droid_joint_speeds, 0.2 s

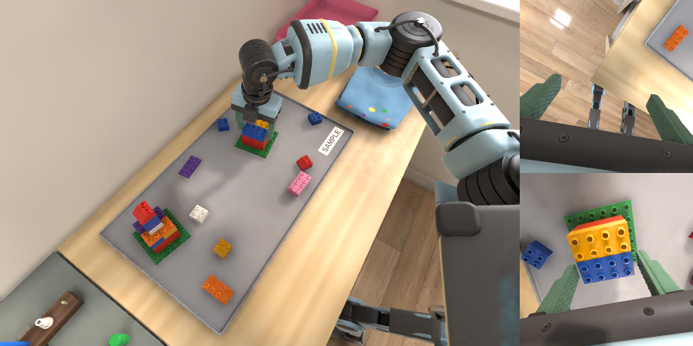R joints 133 68 -104 95 -87 85 -53, 516 -437 850, 0 -1 -100, -99 17 0, 74. L joints 144 36 -83 114 -66 100 -99, 415 133 1025, 0 0 -100, 0 -100 0, 110. Torso joints 329. Base. Camera 415 27 1431, 9 -50 -86, -97 -24 4

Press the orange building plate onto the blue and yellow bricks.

[0.10, -0.01, 0.07, 0.04, 0.05, 0.16, 0.09, 0.32, 0.00, 0.01, 0.00, 0.01, 0.00, 0.00, 0.00, 0.00, 0.000, 0.000, 0.000, 0.00]
